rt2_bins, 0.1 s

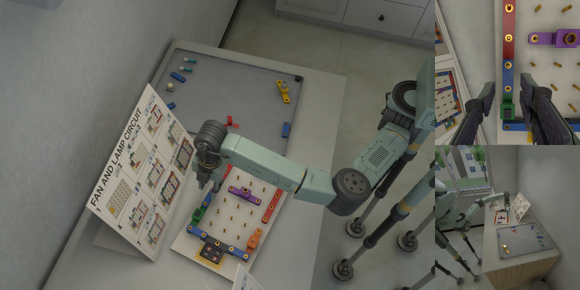R 726 317 96, 0 0 -100, -98 19 0, 34. Base. Camera 554 940 1227, 14 -56 -82, -96 -28 3

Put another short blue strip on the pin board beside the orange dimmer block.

0 128 128 128 128 128 128 182 131 122 128
